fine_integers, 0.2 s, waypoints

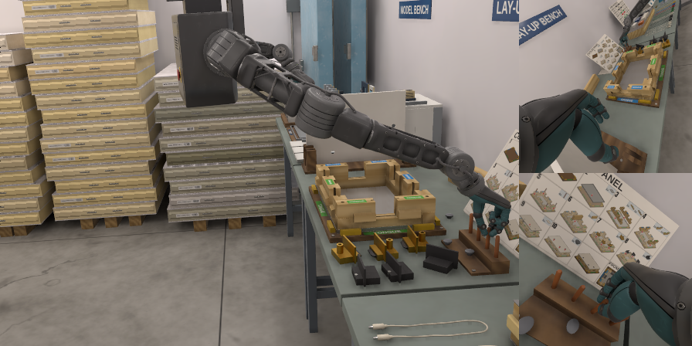R 627 -577 86, 1 1 -100, 99 -17 1, 0, tips 15 38 124, 24 54 125, 6 53 125, -10 40 60. L 412 335 296, 0 0 -100, -64 77 0, 53, tips 15 -13 124, 23 -80 125, 6 -81 126, -10 -40 66. Base. Camera -177 -1660 657, 18 94 -30, 98 -21 -6
62747,-57690,8587,-23968,-20274,-232,31,1519,3779,12393,2447,5368,12540,647,5254,12461,-998,4041,6003,41162,33460,29642,10685,-29519,-11,5286,1503,-1267,12412,2326,-8047,12549,614,-8058,12575,-987,-4001,6590,0,0,0

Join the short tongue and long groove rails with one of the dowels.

62711,-57658,9903,-23971,-20276,-232,0,1610,4521,12216,2292,4915,12416,630,5080,12383,-999,4089,5839,41162,33454,29643,10685,-29519,-10,5243,1518,-1234,12414,2329,-8028,12548,616,-8042,12573,-987,-4001,6600,3,0,3
